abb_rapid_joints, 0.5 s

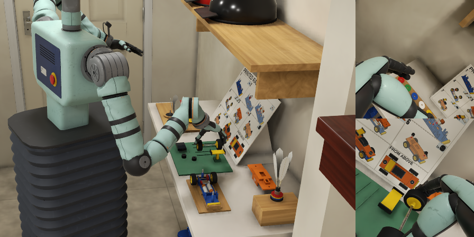R joints 2 25 -5 122 41 -96 73, 420 -279 909, 9 21 -97, 92 -40 0, 81, tips 14 -16 101, 19 91 103, 3 85 106. L joints -43 125 10 123 96 29 86, 428 297 1106, 35 -90 -25, -84 -42 34, 81, tips 13 10 103, 18 -89 104, 3 -89 105. Torso joints 332. Base. Camera -619 -1516 1747, 53 74 -42, 82 -57 3
T_ROB_R: MoveAbsJ [1.9,24.7,-4.8,121.6,40.6,-95.7,73.5], vmax, fine, tool0;
T_ROB_R: g_MoveTo 80.6;
T_ROB_R: Set_thumb [14.1,-16.0,100.6];
T_ROB_R: Set_index [18.5,91.0,103.4];
T_ROB_R: Set_middle [3.3,84.7,105.6];
T_ROB_L: MoveAbsJ [-43.4,124.8,10.0,122.8,96.3,28.8,85.7], vmax, fine, tool0;
T_ROB_L: g_MoveTo 80.6;
T_ROB_L: Set_thumb [12.7,10.3,103.3];
T_ROB_L: Set_index [17.8,-89.0,104.3];
T_ROB_L: Set_middle [3.4,-89.5,105.3];
Set_torso [332.3];
Set_base [0.0,0.0,0.0];

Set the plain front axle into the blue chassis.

T_ROB_R: MoveAbsJ [-16.5,36.0,10.5,126.2,53.0,-81.7,61.0], vmax, fine, tool0;
T_ROB_R: g_MoveTo 75.9;
T_ROB_R: Set_thumb [11.1,-7.0,102.6];
T_ROB_R: Set_index [17.9,77.7,107.6];
T_ROB_R: Set_middle [4.3,76.8,105.5];
T_ROB_L: MoveAbsJ [-43.6,125.0,10.1,122.8,96.4,28.9,85.7], vmax, fine, tool0;
